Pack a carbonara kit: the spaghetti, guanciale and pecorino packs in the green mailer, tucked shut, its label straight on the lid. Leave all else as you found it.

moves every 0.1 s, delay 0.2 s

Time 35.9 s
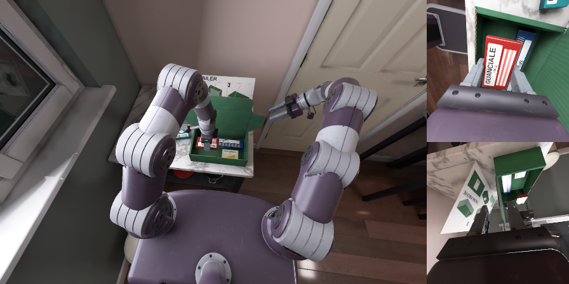C560 R568662382430571508488500401041e583582325 L493692360500600500512500599057e481572330

L500535500
L499540500
L499538500
L499532499
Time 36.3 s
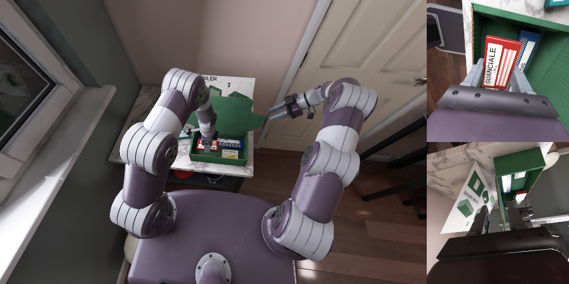C560 R568662382430571509488500401041e583582325 L493702360499600500512501599057e482582334

L499526498
L499519499
L499514499
L500507500
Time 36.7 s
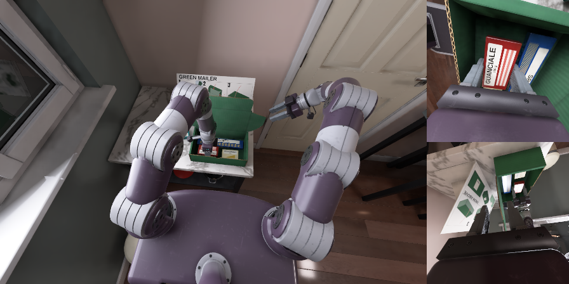C560 R568662382430571509488500401041e583582325 L493716360499600500512500599057e484593337

L500502500500500499510
L499499499500500500509
hold
hold
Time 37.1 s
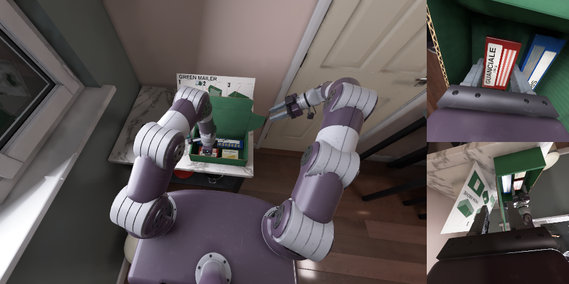C560 R567662382430571508488500401041e583582325 L493719360500600500512500599067e484595338

L499496499
L499481499
L500465499
L500458499
